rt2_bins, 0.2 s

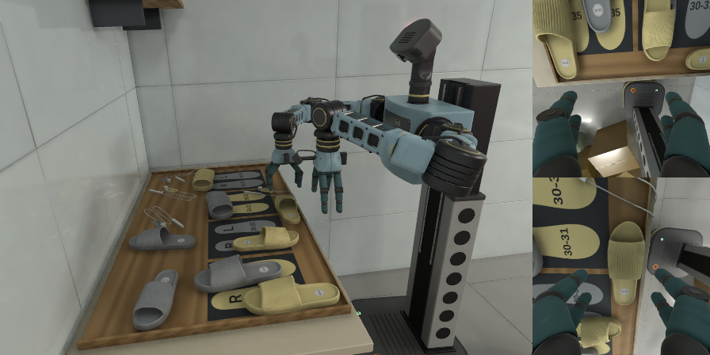R 472 -65 118, 0 0 -100, -99 -11 0, 87, tips 19 -52 131, 19 52 131, -19 51 132, -19 -51 132. L 395 248 201, 0 0 -100, 0 -100 0, 112, tips 19 66 131, 19 -66 131, -19 -66 131, -19 66 131. Base. Camera 604 1092 599, -6 -93 -37, -100 7 -3

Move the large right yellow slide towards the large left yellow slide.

0 129 128 128 128 128 128 56 128 128 128 128 128 128 128 128 128 128 128 128 129 128 128 128 128 128 0 128 128 128 128 128 128 128 128 128 128 128 128 145 117 143
